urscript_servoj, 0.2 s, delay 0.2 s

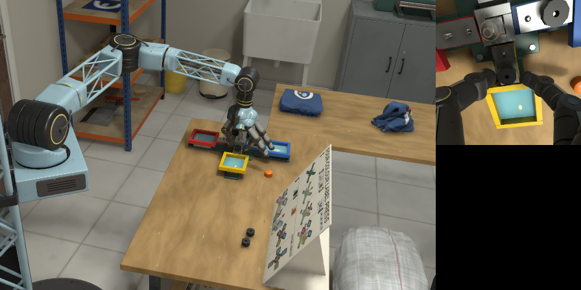R joints -50 83 -83 88 83 84 11, 798 121 74, -2 2 -100, 67 -74 -3, 33, tips 0 -30 175, 30 125 157, 0 27 178, -30 124 157. Torso joints 544. Base. Camera -27 -1409 1117, 37 77 -52, 92 -39 7
servoj([-0.8791, 1.4458, -1.4442, 1.5326, 1.4436, 1.4747, 0.1971])
rq_move(199)
set_thumb([0.000, -0.030, 0.175])
set_index([0.030, 0.125, 0.157])
set_middle([0.000, 0.027, 0.178])
set_ring([-0.030, 0.124, 0.157])
set_torso([0.544])
set_base([0.000, 0.000, 0.0000])

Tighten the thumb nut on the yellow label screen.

servoj([-0.8983, 1.4470, -1.4399, 1.5492, 1.4417, 1.4375, -0.2114])
set_index([0.030, 0.124, 0.158])
set_base([0.000, 0.000, 0.0001])
